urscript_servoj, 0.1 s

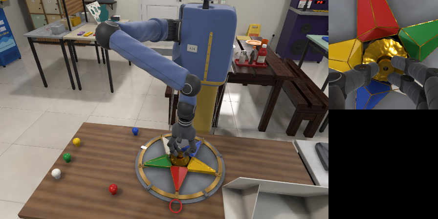R joints 102 18 -111 98 -72 8 -90, 758 2 75, 1 -2 -100, -17 -98 2, 16, tips 0 -18 177, 15 22 178, -15 18 177. Torso joints 636. Base. Camera 1482 83 830, -80 -19 -57, -24 97 1
servoj([1.7848, 0.3108, -1.9382, 1.7163, -1.2631, 0.1366, -1.5746])
rq_move(228)
set_thumb([0.000, -0.018, 0.177])
set_index([0.015, 0.022, 0.178])
set_middle([-0.015, 0.018, 0.177])
set_torso([0.636])
set_base([0.000, 0.000, 0.0000])

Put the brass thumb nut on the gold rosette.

servoj([1.7554, 0.3183, -1.8982, 1.7056, -1.3004, 0.1141, -1.1533])
rq_move(253)
set_thumb([0.000, -0.004, 0.171])
set_index([0.015, 0.009, 0.173])
set_middle([-0.015, 0.008, 0.174])
set_torso([0.637])
set_base([0.000, 0.000, -0.0002])
